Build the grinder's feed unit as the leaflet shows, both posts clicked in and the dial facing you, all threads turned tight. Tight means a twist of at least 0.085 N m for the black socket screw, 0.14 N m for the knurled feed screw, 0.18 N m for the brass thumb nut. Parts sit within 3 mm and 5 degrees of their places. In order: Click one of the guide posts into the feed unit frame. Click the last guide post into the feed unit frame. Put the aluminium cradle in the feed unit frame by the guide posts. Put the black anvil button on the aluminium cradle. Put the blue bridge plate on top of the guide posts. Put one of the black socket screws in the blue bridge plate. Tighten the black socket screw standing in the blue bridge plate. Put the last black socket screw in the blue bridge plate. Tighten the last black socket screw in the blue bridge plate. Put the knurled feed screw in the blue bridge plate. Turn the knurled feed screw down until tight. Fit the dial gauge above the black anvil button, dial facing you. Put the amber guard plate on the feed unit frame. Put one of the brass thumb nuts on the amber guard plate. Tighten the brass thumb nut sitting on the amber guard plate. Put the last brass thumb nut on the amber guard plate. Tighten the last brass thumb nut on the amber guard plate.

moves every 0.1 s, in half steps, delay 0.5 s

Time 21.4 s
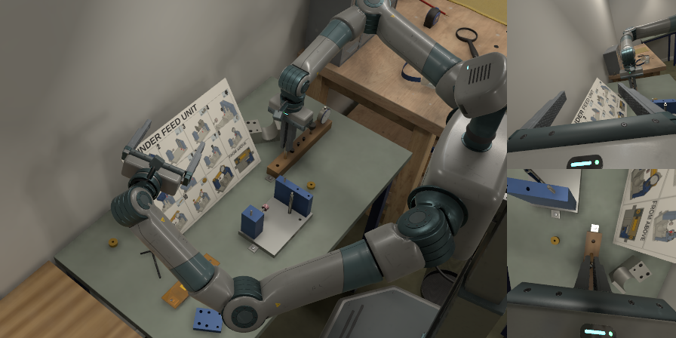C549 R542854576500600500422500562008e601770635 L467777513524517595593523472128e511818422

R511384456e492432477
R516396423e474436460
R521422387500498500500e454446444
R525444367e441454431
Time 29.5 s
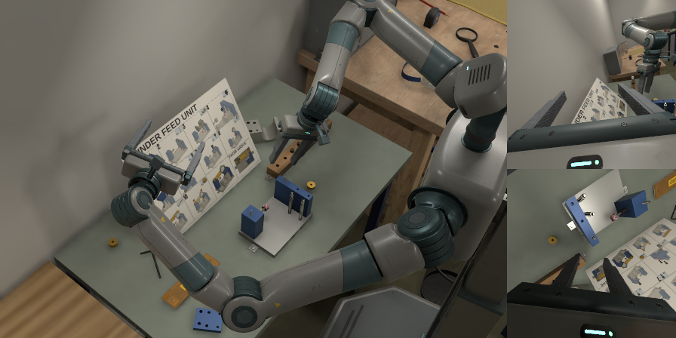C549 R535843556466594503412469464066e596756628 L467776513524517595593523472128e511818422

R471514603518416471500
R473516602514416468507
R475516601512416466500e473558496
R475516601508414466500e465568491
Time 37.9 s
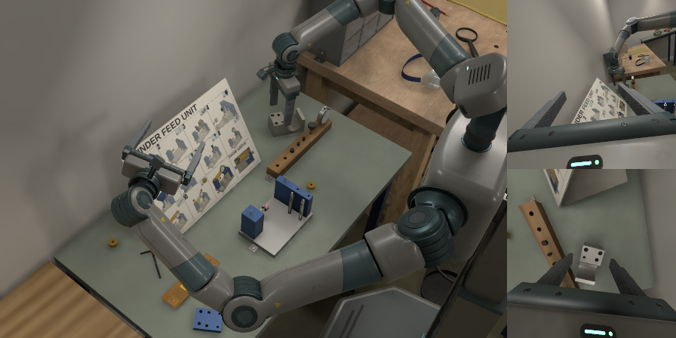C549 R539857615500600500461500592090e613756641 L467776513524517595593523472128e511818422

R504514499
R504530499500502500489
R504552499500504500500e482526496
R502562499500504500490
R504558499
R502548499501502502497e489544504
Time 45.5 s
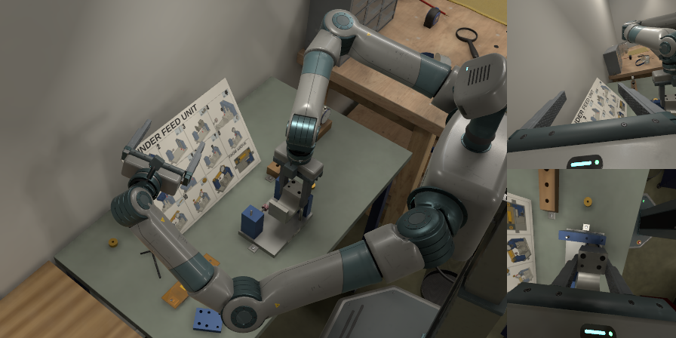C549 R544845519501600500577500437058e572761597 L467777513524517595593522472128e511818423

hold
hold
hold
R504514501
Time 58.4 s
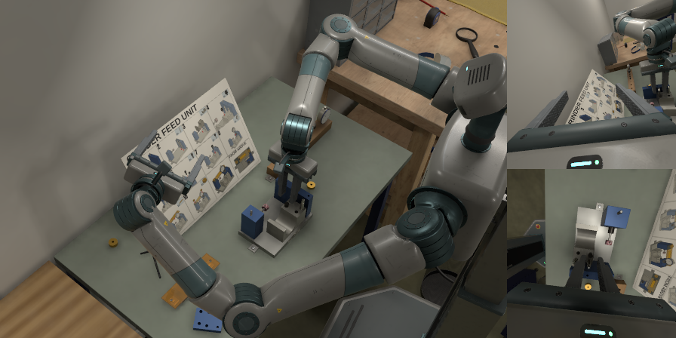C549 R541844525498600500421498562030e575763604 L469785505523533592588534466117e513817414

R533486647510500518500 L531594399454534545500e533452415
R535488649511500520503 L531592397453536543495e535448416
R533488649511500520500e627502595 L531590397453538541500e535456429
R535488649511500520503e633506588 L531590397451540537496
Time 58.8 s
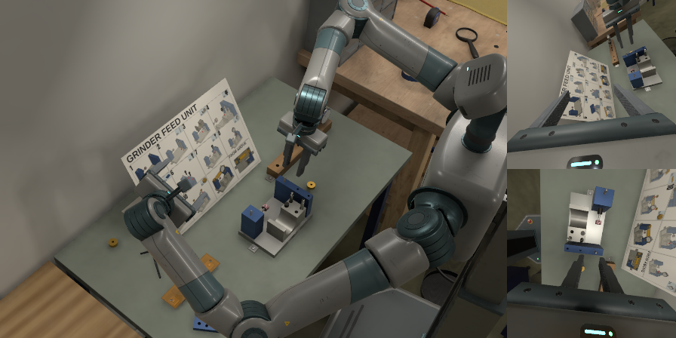C549 R545834544489599504422489561037e589757620 L474800490520558579571547447108e517813401

R534488645510500518500e634512579 L531588397452542533500
R531490637508500518500e633520569 L531590397451542531495e533468449
R527490618508500516500 L529592397450542527500e532468451
R522492596506500513503 L529598399451542525497
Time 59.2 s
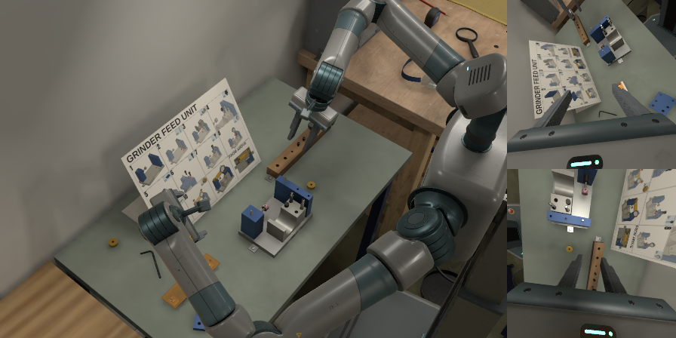C549 R549832564481598508423480561044e602756633 L477813477516577562550547428099e522808390

R518492566505500509500 L528608406454540520500
R510494543 L523618418461536515500
R506496523 L519624437468530511500
L514620453477522508500
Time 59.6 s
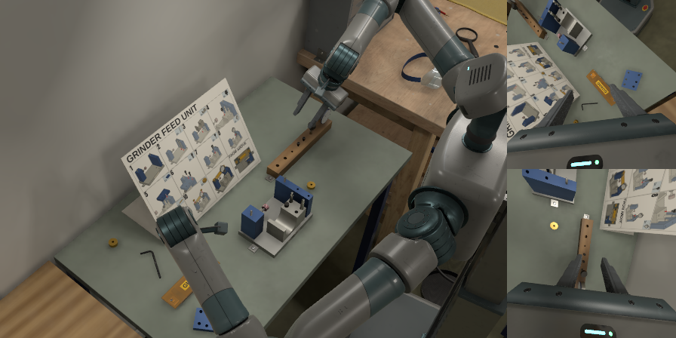C549 R554831586471595513426469559047e623758646 L482828461509592537524534409090e527803380

L509602472
L508580485492506503500
L504554494
L504534499
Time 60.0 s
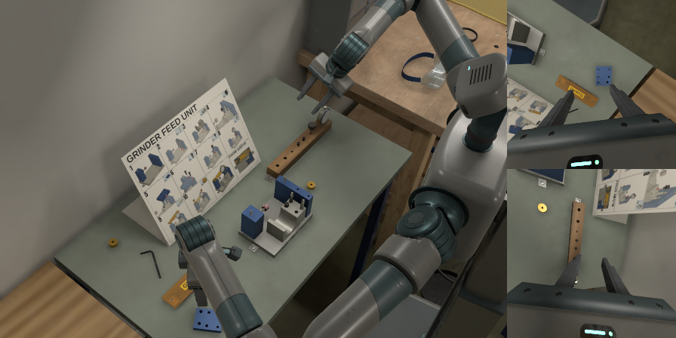C549 R557830600465592515428463558050e637760652 L486847444502600509498509400087e534800371

hold
hold
L503500501
hold
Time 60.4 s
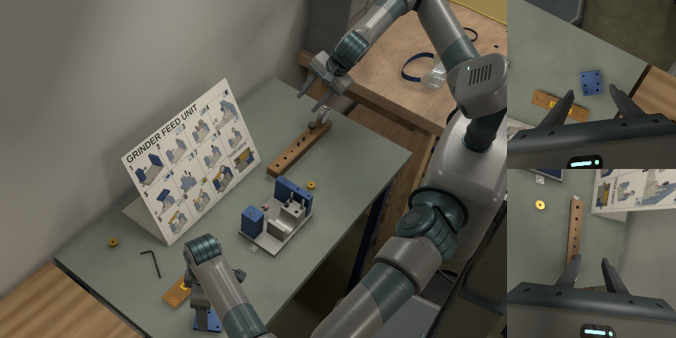C549 R557830601465592516428463558050e638760652 L487861440500600501490501400087e536802370

hold
hold
hold
L504496501
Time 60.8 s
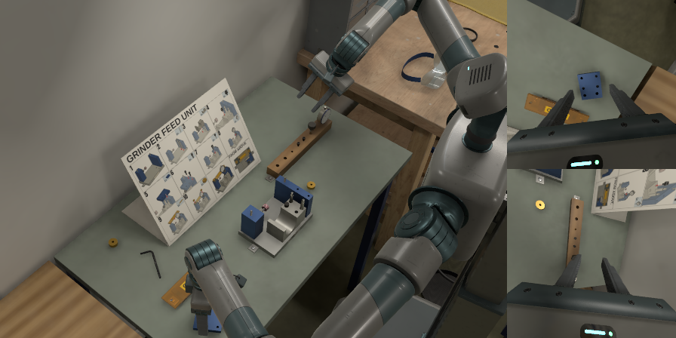C549 R557830601465592516428463558050e638760652 L487866439500600500490500400087e536803370

hold
L504494501
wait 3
L503500501500500500495
L503514501
L501528504500502500490
L501538504
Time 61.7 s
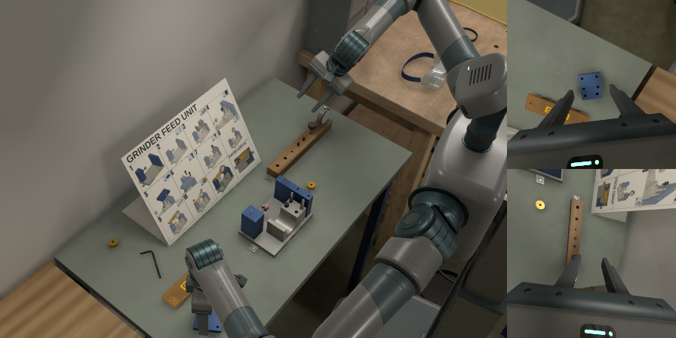C549 R557830601465592516428463558050e638760652 L487866440500600500490500400087e536803370

L501538502498502501496
L502530499
L502520499
L504510501
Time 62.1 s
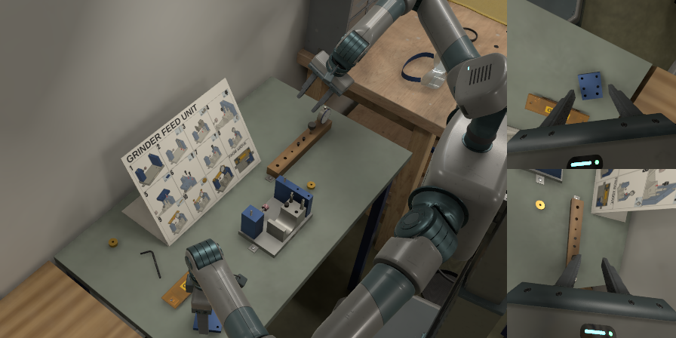C549 R557830601465592516428463558050e638760652 L487866440500600500490500400082e536803370

hold
hold
L502498499501500502460
L502498499500498500460
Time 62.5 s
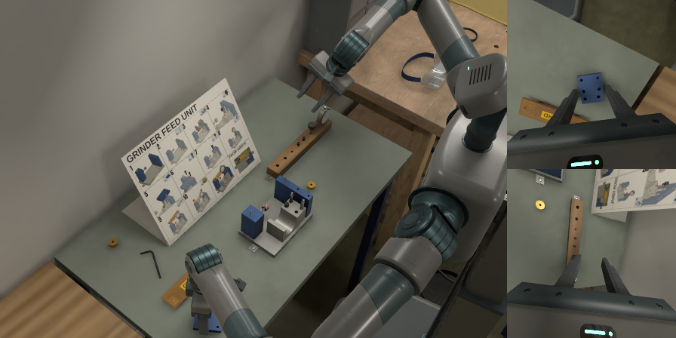C549 R557830601465592516428463558050e638760652 L487872440500600500489500401068e536806371

L502498499500498500460
L502498499500500500490
L502498499500500500490
L502498499500500500490
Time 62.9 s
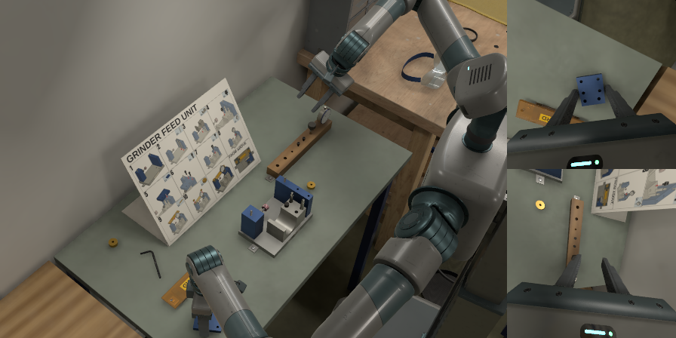C549 R557830601465592516428463558050e638760652 L487874440500600500489500401068e537806371

hold
hold
hold
hold
L506476504
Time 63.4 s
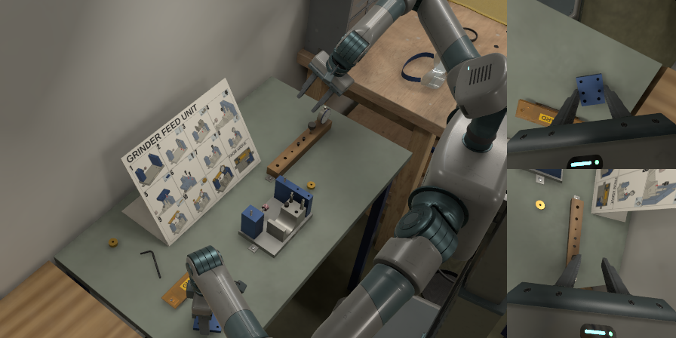C549 R557830601465592516428463558050e638760652 L487874440500600499490499401058e537806371

L511456513500496500500
L527436537501488502500
L546432563500478500500
R503500501501500502500 L565436588500470500500
R503500501 L577444603500464500500
L582450612500462500500e446528573
L585454615502462499500e440506579
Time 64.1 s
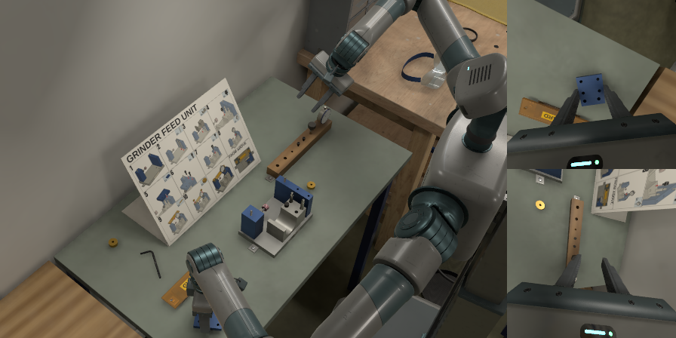C549 R556830600465592516428463558050e638760652 L488869441500600500492500400058e536805371

L587454614501460497500e434484581
L587454614501460497500e429464591
L587454614499460498500e426450594
L586454612500460500500e428450606
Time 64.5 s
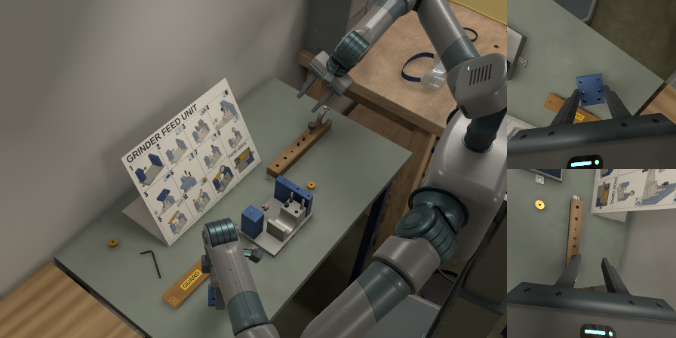C549 R556830601464592516428462558050e638761652 L499860456499600499509499400058e530809379

L586456612500460500500e431446616
L587456614502460499500e436442625
L587454614501460497500e442444635
L587454614501458497500e449436644
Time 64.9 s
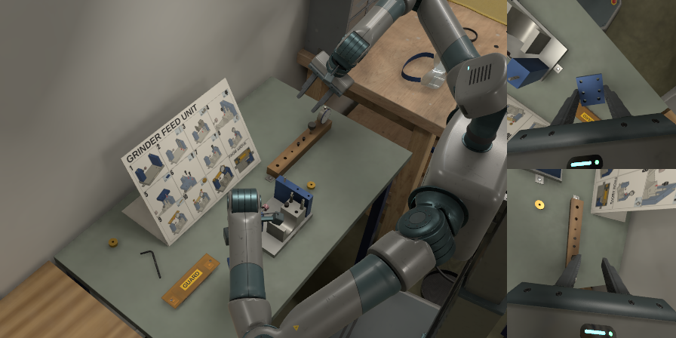C549 R556830601464592516428462558050e638761652 L512854474500600500530500405058e519805392

L586454612499458498500e456434646
L586456612500458500500e466440651
L584456611500460500500e476452656
L580462606500462500500
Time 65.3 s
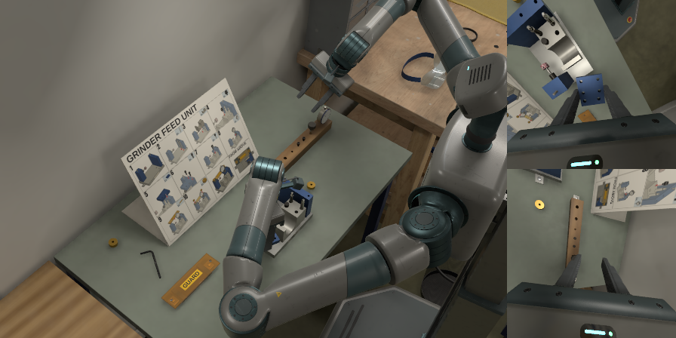C549 R556830601464592516428462558050e638761652 L525847492500600500550500413058e509797411

L567484587502468499500
L551506565502476499500
L532526538502486499500
L516532518
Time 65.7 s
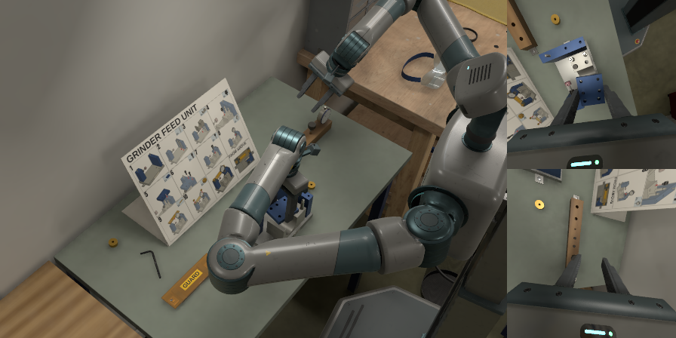C549 R557830601464592516428462558050e638760652 L536841508500600499566499425058e504789429

L506528504
L502524499
hold
hold
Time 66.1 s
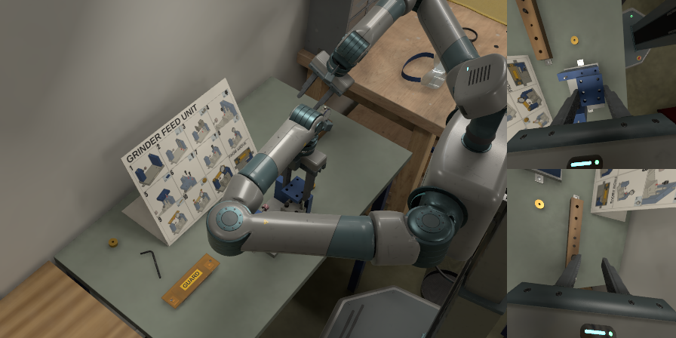C549 R557830601464592516428462558050e638761652 L547840522500600499578499437058e502786452

hold
hold
hold
hold
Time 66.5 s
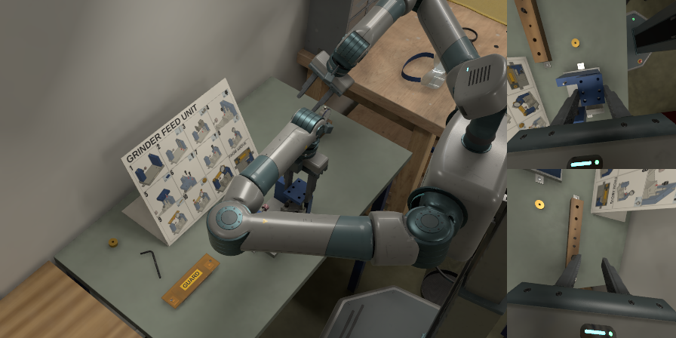C549 R557830601464592516428462558050e638761652 L547844523501600499579499438058e502789453

L501498496
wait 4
L501502497
L501506497
L501510497
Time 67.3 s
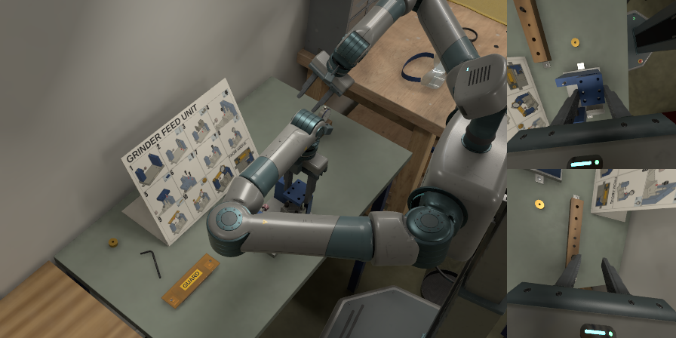C549 R557830601464592516428462558050e638761652 L547844523501600500579499438058e502789452

L501510497
L501512497
L501512497
L501512497
L501512497
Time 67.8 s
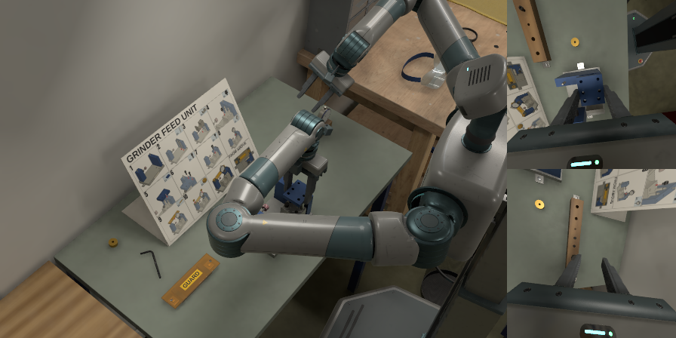C549 R557830601464592516428462558050e638761652 L547845523501600499579499438058e502790452

L501510497
L501512497
L501512497
L501514497
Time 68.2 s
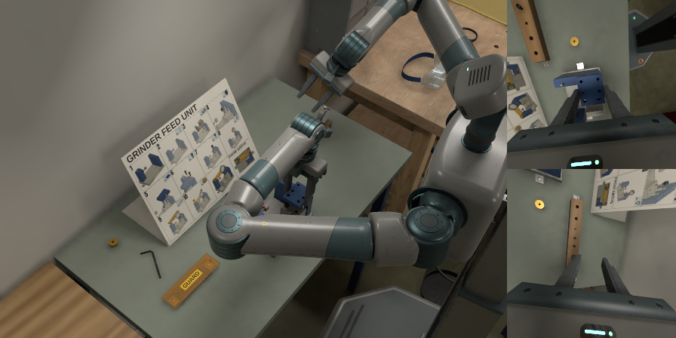C549 R557830601464592516428462558050e638761652 L547848523501600500579499438058e503792452

L501516497
L499498498
hold
L501498497
